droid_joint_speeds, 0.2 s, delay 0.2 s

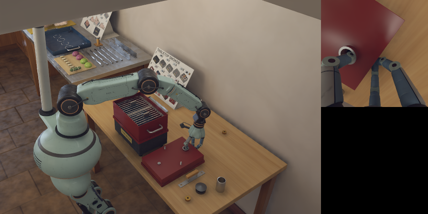R joints 27 68 57 -2 58 -25, 539 -298 52, -15 0 -99, 99 -1 -15, 23, tips 0 -47 146, 5 4 146, -4 4 147. Torso joints 311. Base. Camera -435 -1283 1301, 49 65 -58, 81 -59 2

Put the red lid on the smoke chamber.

[0.12, -0.51, 0.74, 0.25, -0.58, -0.28, 0.72, 0.000, 0.000, 0.000, 0.000, 0.000, 0.000, 0.000, 0.000, 0.000, 0.000, 0.000, 0.000, 0.00]
